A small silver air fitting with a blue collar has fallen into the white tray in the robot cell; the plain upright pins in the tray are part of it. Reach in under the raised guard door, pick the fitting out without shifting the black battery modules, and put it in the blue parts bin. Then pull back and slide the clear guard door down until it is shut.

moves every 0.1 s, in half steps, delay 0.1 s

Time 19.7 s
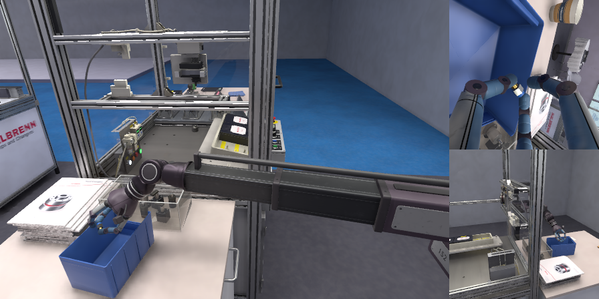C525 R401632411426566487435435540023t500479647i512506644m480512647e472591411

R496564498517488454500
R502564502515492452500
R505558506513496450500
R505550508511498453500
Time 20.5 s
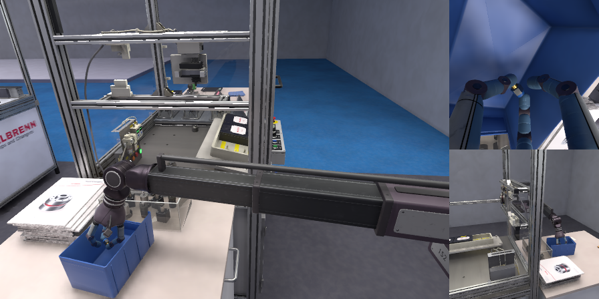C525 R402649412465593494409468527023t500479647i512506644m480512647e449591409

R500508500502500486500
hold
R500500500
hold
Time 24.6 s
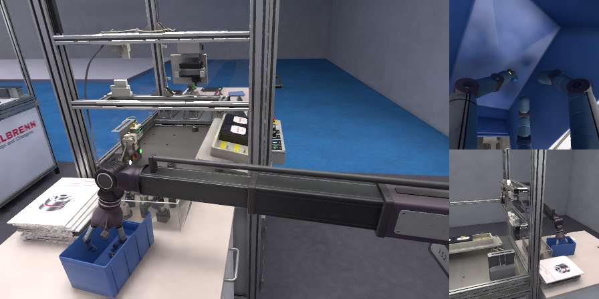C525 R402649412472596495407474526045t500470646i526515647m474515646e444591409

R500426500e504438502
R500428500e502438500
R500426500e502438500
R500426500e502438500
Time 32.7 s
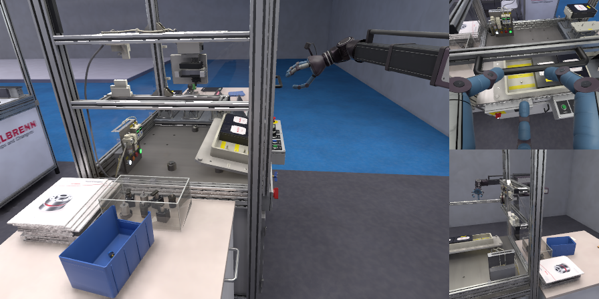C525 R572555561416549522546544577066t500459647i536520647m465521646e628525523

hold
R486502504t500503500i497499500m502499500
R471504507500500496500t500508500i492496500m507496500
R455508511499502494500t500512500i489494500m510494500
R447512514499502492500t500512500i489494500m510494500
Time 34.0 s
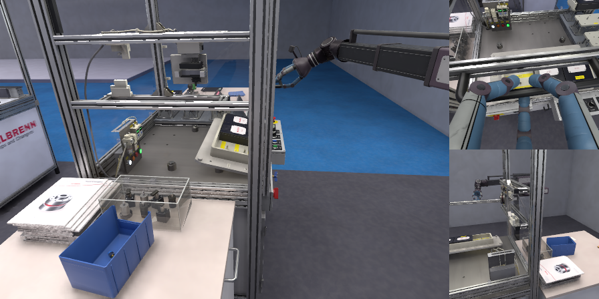C525 R560560565421556522550541576018t500484647i514508647m484509647e614525527

hold
Ri491496496m510495495
Ri493499497m510494495
Ri494500498
Ri495501498
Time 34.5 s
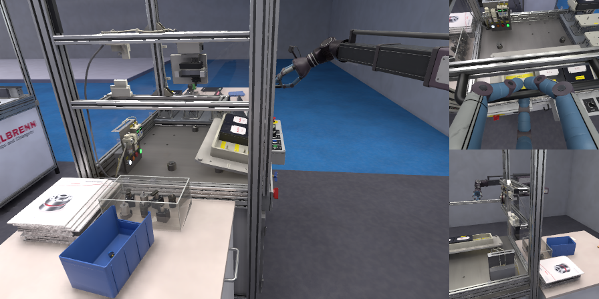C525 R559560565420556522550541576009t500490644i509503644m485508646e614525527

Rt500502500m509494496
Rt500501500m508495496
Ri496501499m509494496
Ri496502499m507495496
Rt500499500i497503500m506496497
hold
Ri498503500m505496498
R504500498i498503500
Rm506495497
hold
Rt500499500i498503499m505496497
Ri497503499
Rm505495497
Rt500502500i496503499m507494496
Rt500504499i494499497m508495496
R502504500
R502512500e502512502
R502522500t500501500i495500499m507496497e502522502
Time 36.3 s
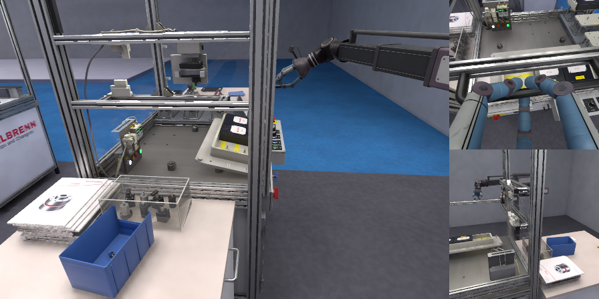C525 R559560565420556522550541576010t500489645i510503645m486509646e614525527

R502532500i496502499m505497498e502532502
R504544500t500501499i496504499m501499499e502542500
R506554499t500501499i497503499e504550500
R508562501t500501500i497504500m497501501e504556500
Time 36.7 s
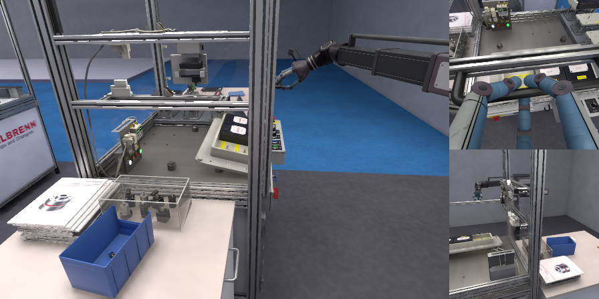C525 R559564565420556522550541576008t500487646i512502645m491506644e614529527

R506570499m498501501e502560500
R506576499t500503499i495503499m501499500e500562502
R506576499e500562502
R506576501m501499500e500562502
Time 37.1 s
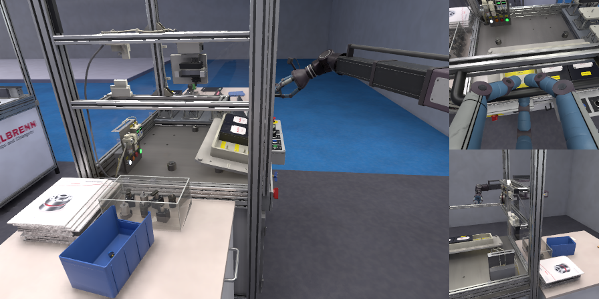C525 R559573565421557522551541576011t500486646i513501645m489506645e613539527

R506574501t500502499i496504500m499500500e502562502
R508570501e504562502
R508572501m499501500e504562502
R506570501t500502499i497504500m499501501e504562500
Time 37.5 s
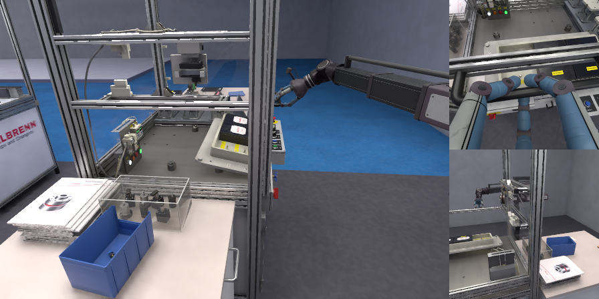C525 R559584565421558522551541576011t500485646i513501645m489506644e613549527

R506570499e504562500
R506570499e504562500
R506572499e504562500
R506572501e504562502
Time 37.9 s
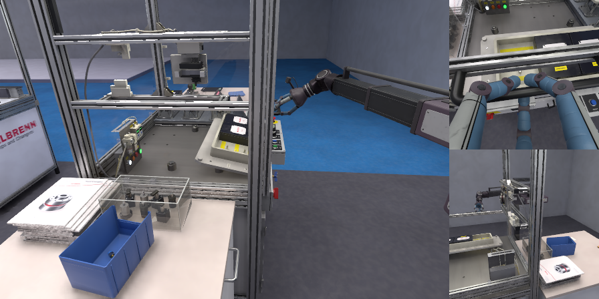C525 R559594565421558522551541576012t500485646i513501645m488507645e613559527

R506572501e504562502
R506570501e504562500
R508570499e504562500
R506570499e504562500
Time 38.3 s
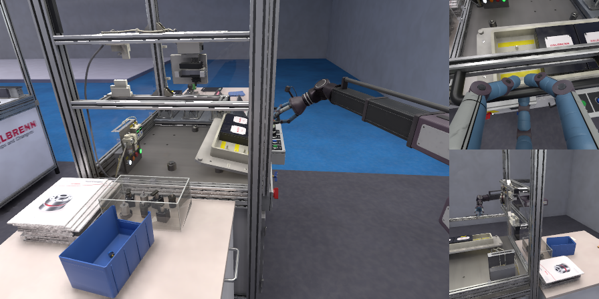C525 R559604565421558522551541576012t500485646i513501645m488507645e613569527

R506572499e504562500
R506572501e504562502
R506568499e504562500
R506568499e506562499
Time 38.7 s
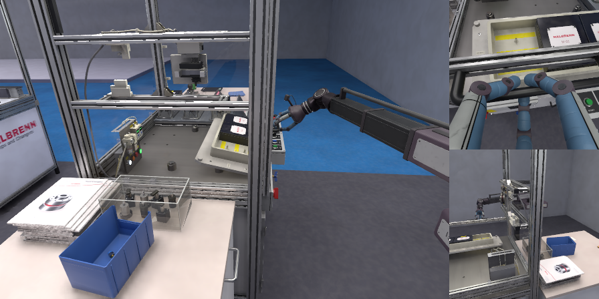C525 R559614565421558522551541576012t500485646i513501645m488507645e613579527

R506572499e504562500
R506572501e504562502
R506572501e504562502
R506572499e504562500
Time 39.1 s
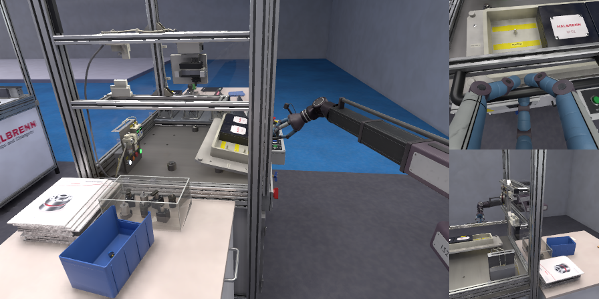C525 R559624565421558522551541576012t500485646i513501645m488507645e613589527

R506568499e506562499
R506570499e504562500
R506572499e504562500
R506570499e504562500
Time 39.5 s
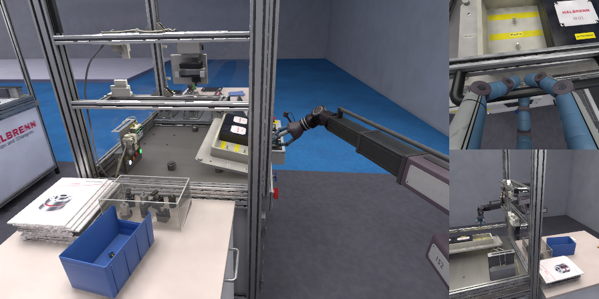C525 R559634565421558522551541576012t500485646i513501645m488507645e613599527

R506570499i496504499e504562500
R506568499e506562499
R506570501e504562502
R508568501t500503499i495503499m501500499e506562501
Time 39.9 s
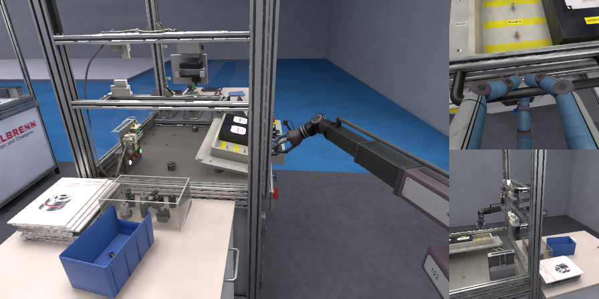C525 R559644565421557522551541576012t500485646i513501645m488507645e613609527

R508564501m502499499e508562499
R508556499t500504499i494503499e510558499
R506544499e508548499
R506534499i495503499e506534499
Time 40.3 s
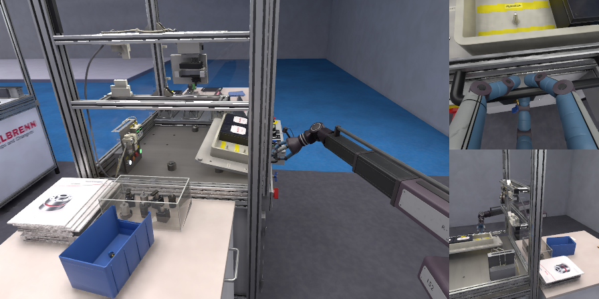C525 R559653565421557522551541576011t500485646i513501645m489506645e613619527

R506522499t500503498i496504499m499501500e506522499
Rt500502499i497504500m498501501
Rt500501499i498504500m497502501
R508504501t500502499i496504499m499500500
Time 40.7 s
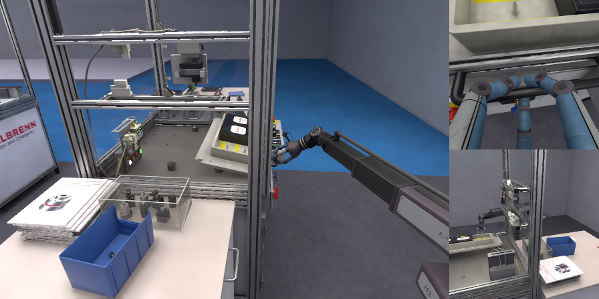C525 R559658565420556522550541576011t500485646i513502645m489506645e614623527

Rt500503499i495503499m501500500
Rt500505499i493503499m503498499
Rt500506498i492502498m504498498
hold
Rt500503498i496502498m500500499
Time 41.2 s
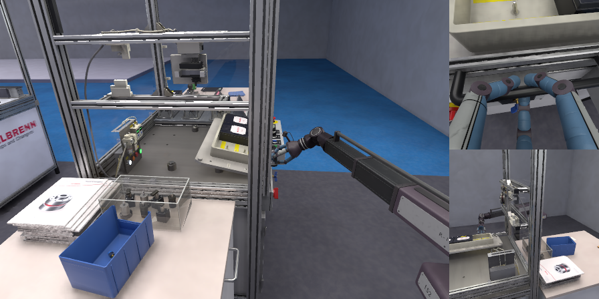C525 R559658565420556522550541576011t500485647i513501645m490506644e614623527

R506502499t500491500i507508501m489506503
R504502500500500500500t500481501i520515502m476514504
R504500500t500476501i523517502m473515503
R500494500500500502500t500479500i522518500
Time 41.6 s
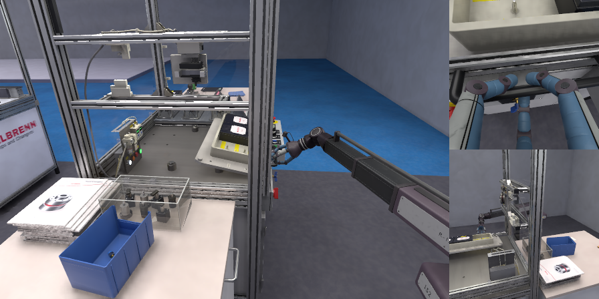C525 R559658565420556522550541576026t500477647i520505646m483510646e614623527

Rt500487499i516515498
R496494500502500504500t500495499i505507499
R494494501i499502500
R500492500502500504500i496498501
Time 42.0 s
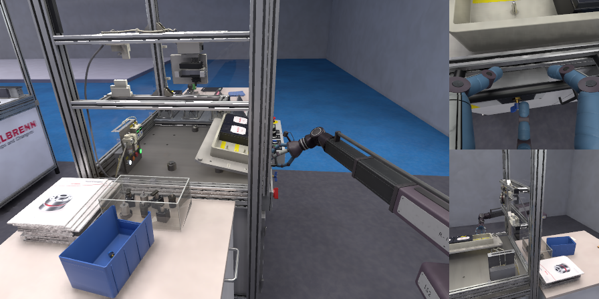C525 R559657565420555522550542576073t500457647i541523646m463521647e614623527

R508490497501498506500
R527486493501500508500
R547480489503500512500
R568478482503500512500
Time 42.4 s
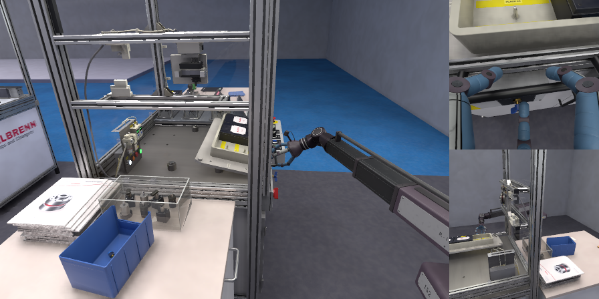C525 R560656564418553523549542577070t500457646i537522647m463521647e616623526

R590476476504500514500
R604480473503500512500
R605484470
R595488471503500506500
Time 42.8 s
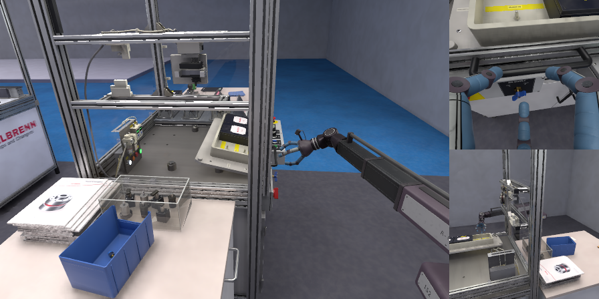C525 R573652561415547524546544577070t500457646i537522647m463521647e628623522

R582494477
R562496481
R537498490
hold
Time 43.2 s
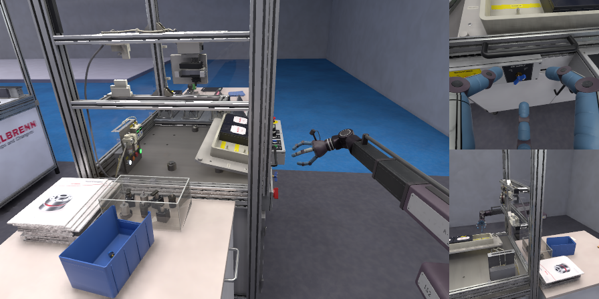C525 R586651557414545524545544578070t500457646i537522647m463521647e641623517

R506500499
hold
hold
hold
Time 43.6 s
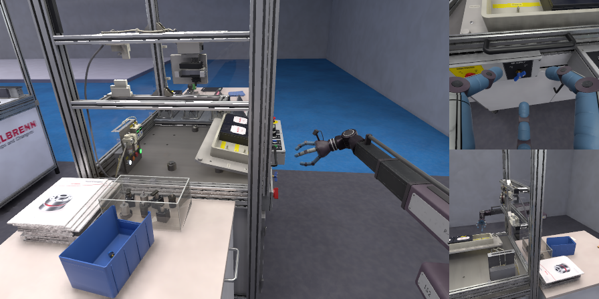C525 R589651557414545524545544578070t500457646i537522647m463521647e643623517

hold
hold
R498500500
hold
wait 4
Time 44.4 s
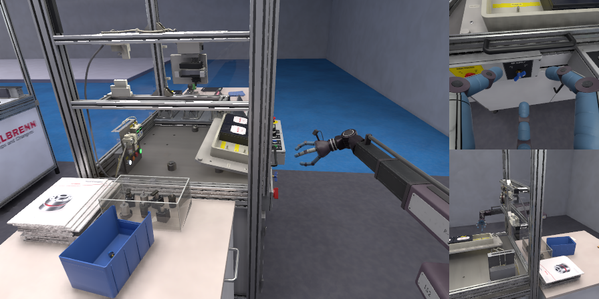C525 R588651557414545524545544578070t500457646i537522647m463521647e643623517

hold
hold
hold
hold
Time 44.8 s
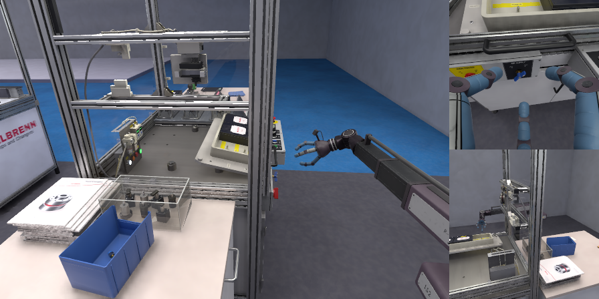C525 R588651557414545524545544578070t500457646i537522647m463521647e643623517

done
